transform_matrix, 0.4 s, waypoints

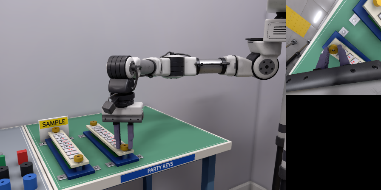R 583 532 874, -2 0 -100, 96 29 -2, 24. Base. Camera 239 1177 1186, 39 -89 -22, -92 -40 -1
matrix: -0.287 0.958 -0.023 0.583 0.958 0.287 -0.003 0.532 0.004 -0.023 -1.000 0.874; gripper: 0.024
base: 0.000 0.000 0.000

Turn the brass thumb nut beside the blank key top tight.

matrix: 0.558 0.830 -0.025 0.583 0.830 -0.558 -0.006 0.532 -0.019 -0.017 -1.000 0.874; gripper: 0.000
